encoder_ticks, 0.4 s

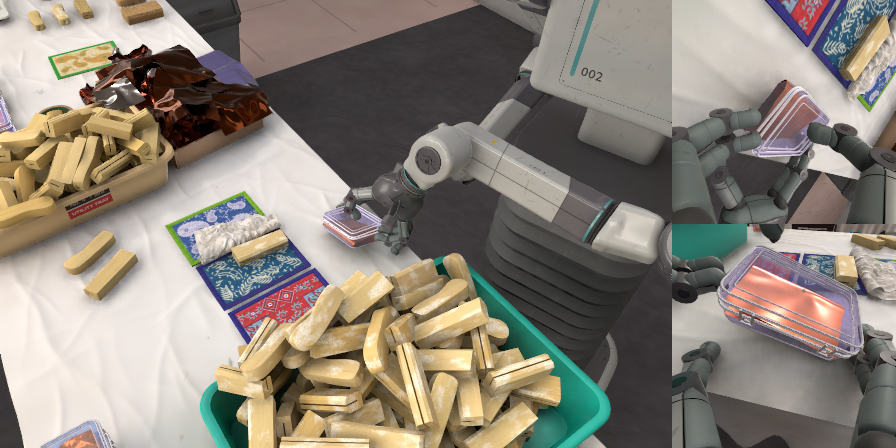R joints -50 -9 3 120 -44 0 128, 327 -333 818, 91 -12 -41, -11 -99 6, 126, tips 0 -73 145, 12 74 145, -12 70 147. L joints 55 -8 -92 88 39 -67 -156, 378 -309 878, 16 -45 -88, 22 -85 48, 40, tips 0 29 130, 12 -28 131, -12 -28 131. Torso joints 312. Camera 986 81 1641, -55 -42 -72, -61 79 1
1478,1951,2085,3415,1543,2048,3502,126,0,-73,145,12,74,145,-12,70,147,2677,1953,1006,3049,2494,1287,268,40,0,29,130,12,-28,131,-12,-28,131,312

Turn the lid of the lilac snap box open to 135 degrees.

1473,1975,2080,3417,1549,2047,3507,93,0,-57,149,12,61,149,-12,59,150,2665,1958,999,3050,2479,1297,274,38,0,30,130,12,-28,131,-12,-25,131,312
